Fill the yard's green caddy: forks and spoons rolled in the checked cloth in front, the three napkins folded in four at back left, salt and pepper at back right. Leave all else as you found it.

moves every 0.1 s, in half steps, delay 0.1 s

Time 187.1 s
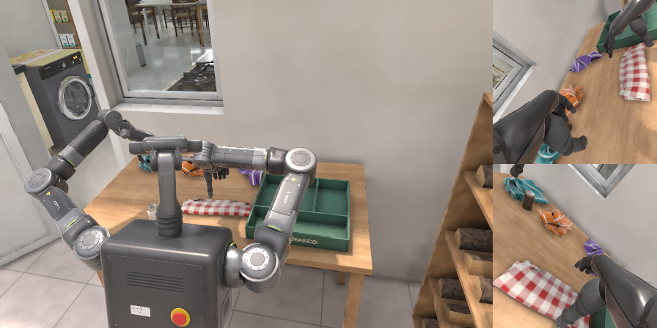C533 R458687510500600500514500599096t515490624i521604625m504604625r488605622l472603603e532641464 L395670540500600500416500445032t515486624i515421625m506456574r491460566l479461559e331652472

R481554488
R485558489
R489558491500502500500
R492556495
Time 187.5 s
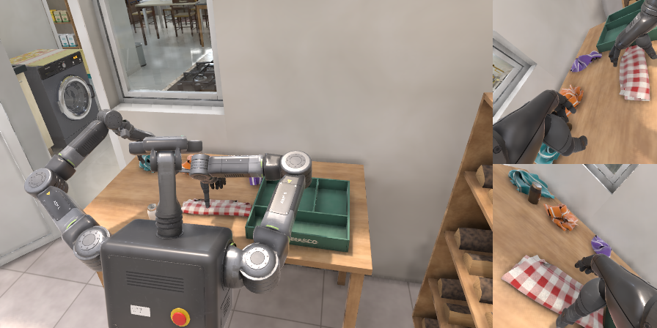C533 R455698508500600500514500599096t515490624i521604625m504604625r488605622l472603603e530645466 L395670540500600500416500445032t515486624i515421625m506456574r491460566l479461559e331652472

R494552497
R498544496e495520506
R502532496
R502516498
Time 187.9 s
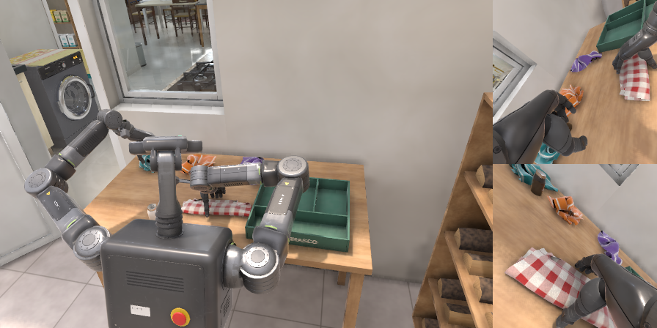C533 R454708508500600500515500599096t515490624i521604625m504604625r488605622l472603603e528651469 L395670540500600500416500445032t515486624i515421625m506456574r491460566l479461559e331652472

hold
hold
R502498498
hold
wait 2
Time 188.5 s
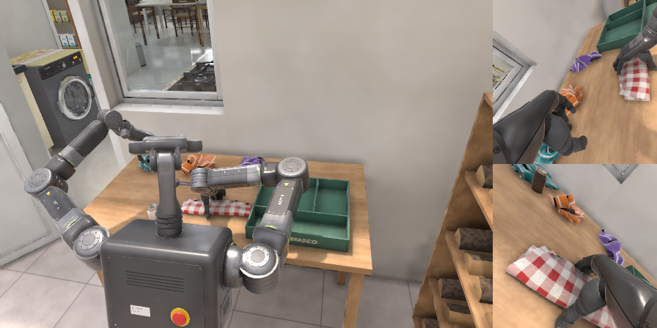C533 R454709508500600500514500599096t515490624i521604625m504604625r488605622l472603603e528652469 L395670540500600500416500445032t515486624i515421625m506456574r491460566l479461559e331652472

hold
R504496498
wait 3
Rt500504501i500495501m500497500r500498500l500499501
Rt500507501i500492501m500495500r500496500l500497501
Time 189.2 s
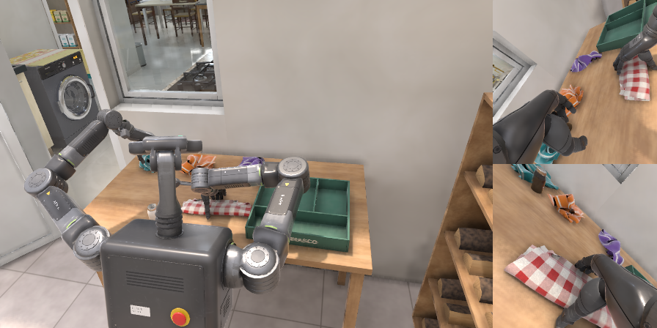C533 R454709508500600500514500599096t515490624i521604625m504604625r488605622l472603603e528652468 L395670540500600500416500445032t515486624i515421625m506456574r491460566l479461559e331652472

Rm500495500r500496500l500497502
Ri500496500m500495500r500496500l500495502
Rt500501500i500496500m500495500r500496500l500495502
Ri500496500m500495500r500496500l500498501
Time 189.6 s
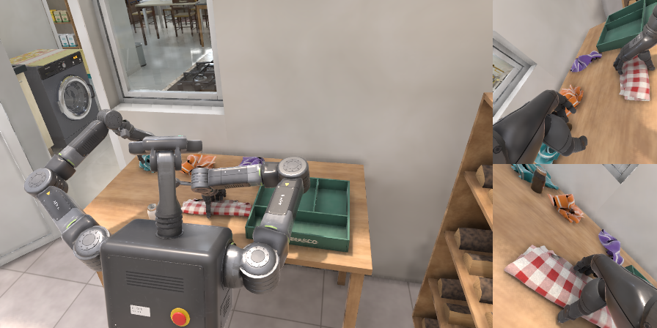C533 R454709508500600500514500599083t515497625i521594626m504597625r488599622l473596606e528652468 L395670540500600500416500445032t515486624i515421625m506456574r491460566l479461559e331652472

Rt500501499i500496500m500495500r500496500l500499501
Rt500503500i500496500m500495500r500496500l500495502
Rt500504500i500496500m500495500r500496500l500497501
Rt500505500i500496500m500495500r500496500l500497501
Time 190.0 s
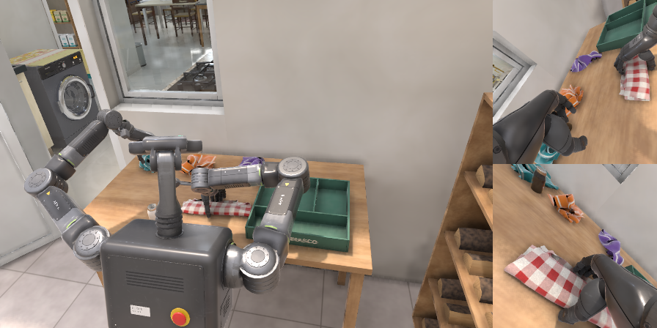C533 R454709508500600500514500599075t515499625i521589626m504591625r488594622l473592608e528652468 L395670540500600500416500445032t515486624i515421625m506456574r491460566l479461559e331652472

Ri500496500m500495500r500496500l500495501
Rt500504500i500496500m500495500r500496500l500491501
Rt500504500i500496500m500495500r500496500
Rt500504500i500496500m500495500r500495500l500494500
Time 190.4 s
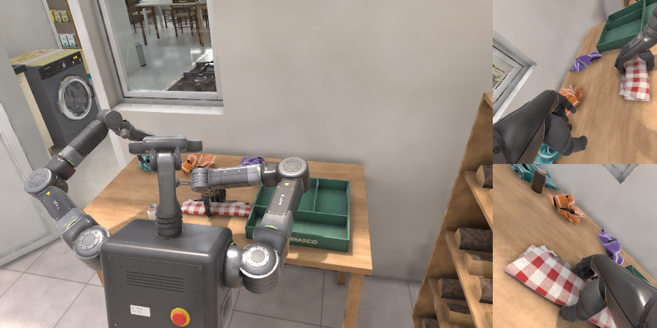C533 R454709508500600500514500599065t515505625i521584626m504585625r488589622l473584609e528652469 L395670540500600500416500445032t515486624i515421625m506456574r491460566l479461559e331652472

Rt500504500i500496500m500495500r500495500l500494500
Rt500504500i500495500m500495500r500495500l500494500
Rt500504500i500495500m500495500r500495500l500494500
Rt499504500i500495500m500495500r500495500l500494500
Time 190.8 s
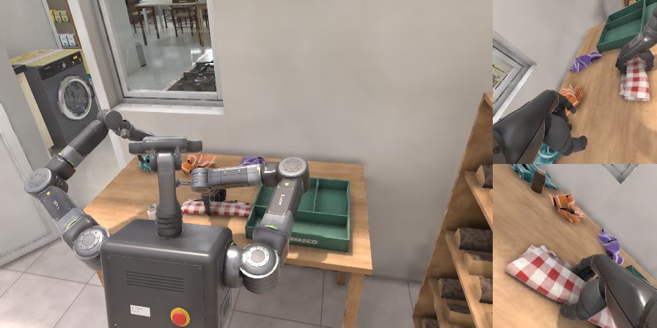C533 R454709508500600500514500599056t516509625i521579626m504579625r488583622l472577609e528652469 L395670540500600500416500445032t515486624i515421625m506456574r491460566l479461559e331652472

Rt499505500i500495500m500495500r500495500l500494500
Rt500505500i500494500m500495500r500495500l500495500
Rt500505500i500494500m500495500r500495500l500495500
Rt500505500i500494500m500495500r500495500l500495500
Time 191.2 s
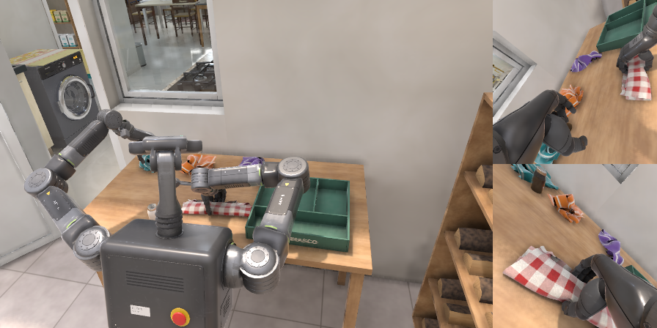C533 R454709508500600500514500599046t515513625i521574626m504574625r488578622l472571609e528652469 L395670540500600500416500445032t515486624i515421625m506456574r491460566l479461559e331652472

Rt500505500i500494500m500495500r500495500l500495500
Rt500506500i500493500m500495500r500495500l500495500
Ri500493500m500494500r500495500l500495500
Rt500502499i500492499m500494499r500495500l500495500
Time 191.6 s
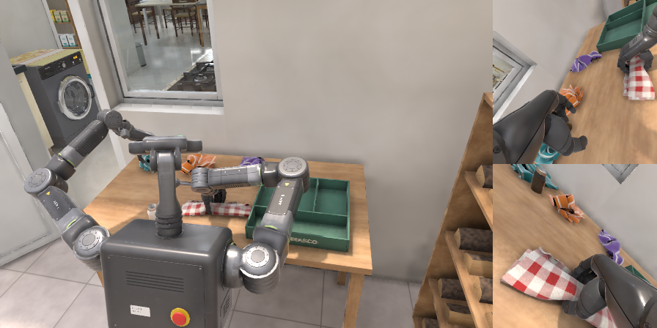C533 R454709508500600500515500599040t515514625i521568626m504570626r488571622l472564609e528651468 L395670540500600500416500445032t515486624i515421625m506456574r491460566l479461559e331652472

Ri500491499m500493499r500494500l500495500
Ri500496499m500493499r500494500l500495500
R500500498t500504500r500494500l500495500
Rm500494499r500494500l501495500
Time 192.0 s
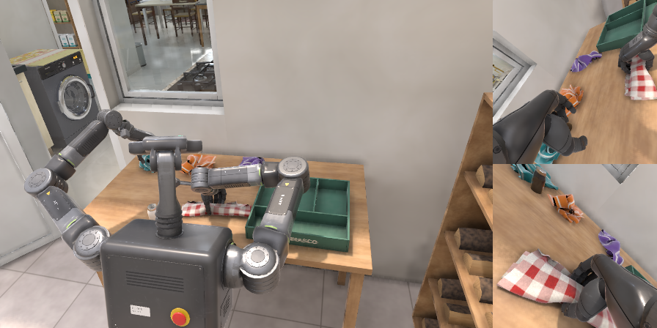C533 R454709508500600500515500599040t515510624i521565626m504566626r488565622l472558609e528652468 L395670540500600500416500445032t515486624i515421625m506456574r491460566l479461559e331652472

Rt500510500i500494499m500497499r500493500l501502500
Rt501518499i500491498m500496498
Rt501524497i499488497m500494498
Rt501520497r500496499l499500500
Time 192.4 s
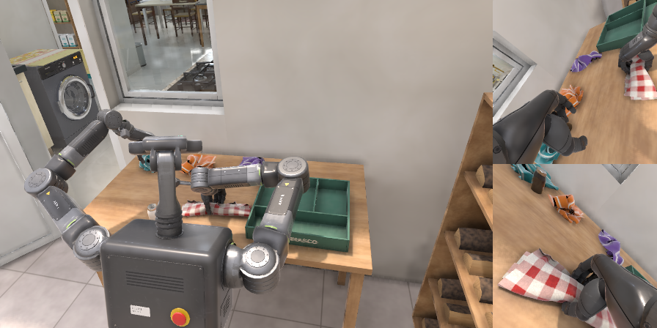C533 R454708508500600500514500599028t515518624i521560625m504562625r488559622l473559609e528651469 L395670540500600500416500445032t515486624i515421625m506456574r491460566l479461559e331652472

Rt501516497i499489497m500495499r500495499l500497500
Rt501517497m500494499
Rt502519497i500488497r500496498l500497500
Rt502521496i500488497m500493498r500496498l500497500
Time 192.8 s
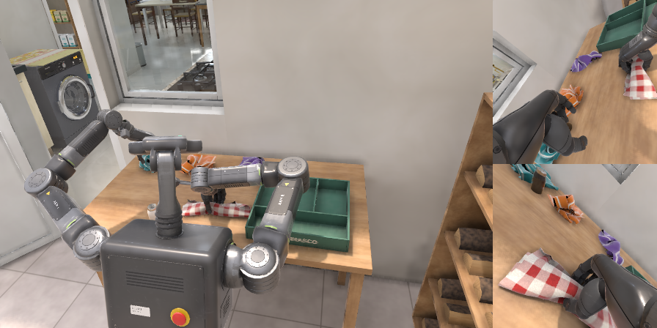C533 R454708508500600500514500599027t514518624i521559625m504561625r487558623l473556609e528651469 L395670540500600500416500445032t515486624i515421625m506456574r491460566l479461559e331652472

Ri500487497
Rt502522496i499487496m500492498l500497500
Rt502523496i499486496
Rt502524495l500498500
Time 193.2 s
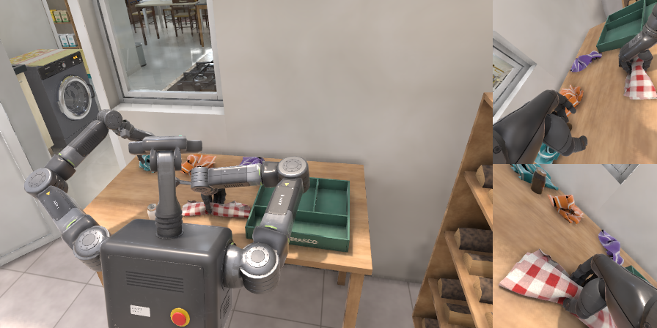C533 R454708508500600500515500599026t514517625i521558626m503560626r487556622l472553609e528651469 L395670540500600500416500445032t515486624i515421625m506456574r491460566l479461559e331652472

Rt502525495i499485495m501491497l500498500
hold
hold
Rt502518495i499491497m500494498l501498500
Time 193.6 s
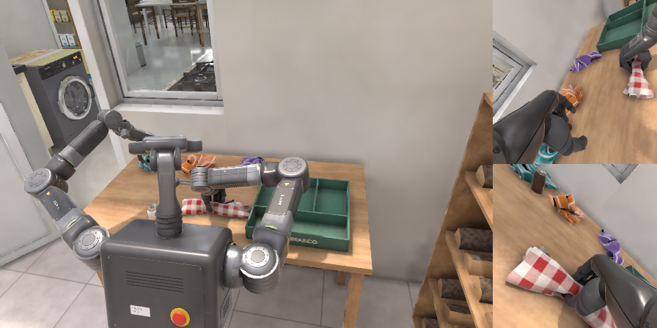C533 R454708508500600500514500599009t515527624i521549624m504555625r487555621l472551609e528651469 L395670540500600500416500445032t515486624i515421625m506456574r491460566l479461559e331652472

Rt502516496
Rt502517496i499491497m500493498
Ri499490497
Rt502518495i498489496m501492497
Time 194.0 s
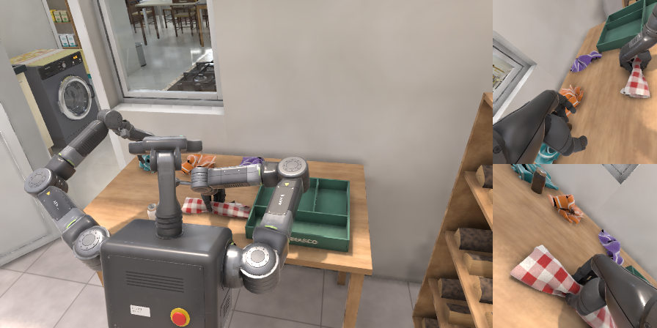C533 R454708508500600500514500599010t514527624i522550625m504555626r487555621l473550609e528651469 L395670540500600500416500445032t515486624i515421625m506456574r491460566l479461559e331652472

Rt502519495i498488495m501492497
Rm501491497
hold
Ri499490496
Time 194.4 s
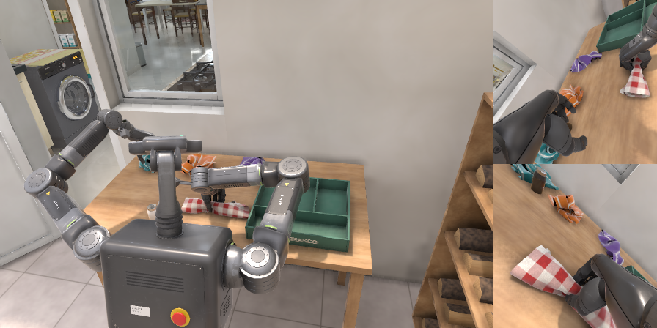C533 R454708508500600500514500599008t514527624i521548625m505554626r487554621l473549609e528651469 L395670540500600500416500445032t515486624i515421625m506456574r491460566l479461559e331652472

Rt502520495
hold
Ri498489495m500491496
Rt503521494
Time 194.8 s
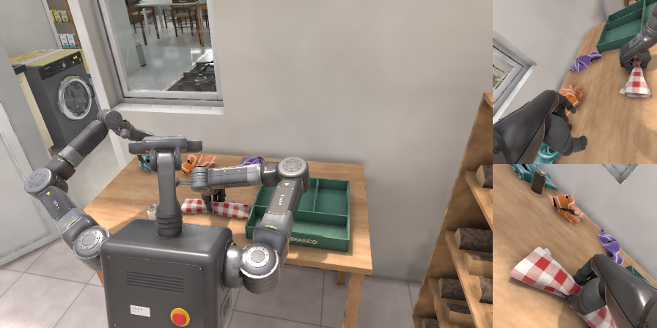C533 R454708508500600500514500599008t514527624i521548625m504553626r487554621l473549609e528651469 L395670540500600500416500445032t515486624i515421625m506456574r491460566l479461559e331652472

hold
hold
hold
hold
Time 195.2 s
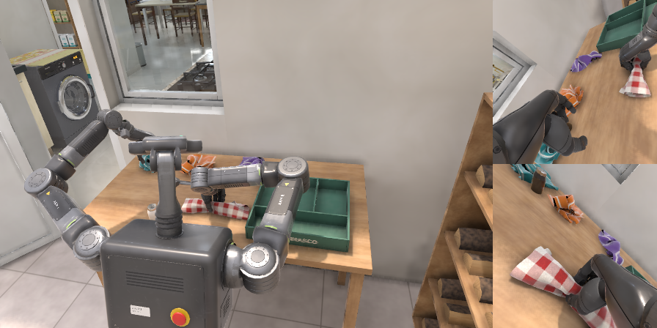C533 R454708508500600500514500599008t514527624i519548625m504553626r487554621l473549609e528651469 L395670540500600500416500445032t515486624i515421625m506456574r491460566l479461559e331652472

hold
hold
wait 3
R502498498
R502494498
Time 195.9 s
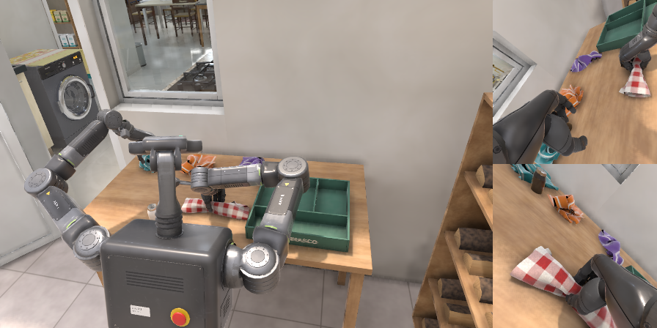C533 R454708508500600500514500599008t514528624i519548625m504553626r487554621l473549609e528651469 L395670540500600500416500445032t515486624i515421625m506456574r491460566l479461559e331652472

R502490498
R502484498
R502480498
R502478498
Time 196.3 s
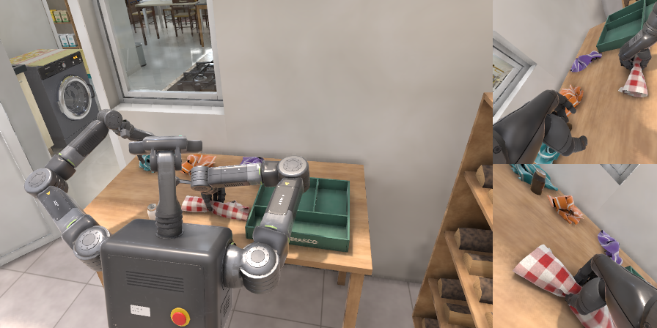C533 R454707508500600500514500599008t515527624i519548625m504552626r487554621l473549609e528651468 L395670540500600500416500445032t515486624i515421625m506456574r491460566l479461559e331652472

R502478498
R502478498
R502478498
R500478498
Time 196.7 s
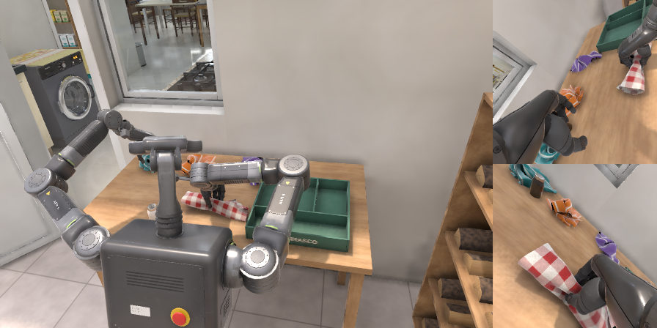C533 R454703508500600500514500599006t515528624i519549625m504550625r487554621l473549609e529649468 L395670540500600500416500445032t515486624i515421625m506456574r491460566l479461559e331652472

R500478498
R500482498
R502484498m500495498
R502488498
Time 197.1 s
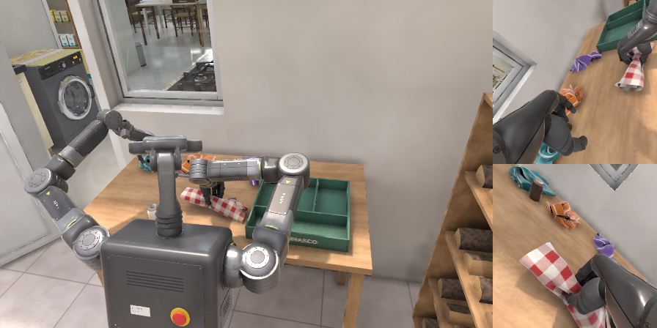C533 R454700508500600500514500599005t515529624i519549625m504549625r487554621l473549609e528648468 L395670540500600500416500445032t515486624i515421625m506456574r491460566l479461559e331652472

hold
hold
R502496498
hold
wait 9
